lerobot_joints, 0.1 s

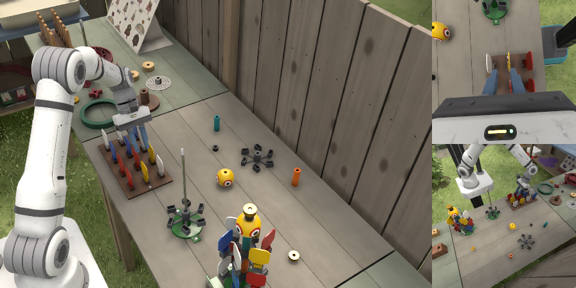R joints -47 38 95 -21 71 149, 445 308 986, 0 -50 -87, -100 2 0, 24. Torso joints 541. Base. Camera 98 -665 1939, 40 61 -68, 84 -54 1
{"j1.pos": -47.4, "j2.pos": 37.6, "j3.pos": 95.4, "j4.pos": -20.7, "j5.pos": 71.3, "j6.pos": 149.3, "grip.pos": 22, "t1.pos": 540.6, "forward.pos": 0.0, "left.pos": 0.0, "turn_left.pos": 0.0}

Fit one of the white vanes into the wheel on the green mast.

{"j1.pos": -50.6, "j2.pos": 40.7, "j3.pos": 87.6, "j4.pos": -17.1, "j5.pos": 73.9, "j6.pos": 149.6, "grip.pos": 19, "t1.pos": 540.5, "forward.pos": 0.0, "left.pos": 0.0, "turn_left.pos": 0.0}
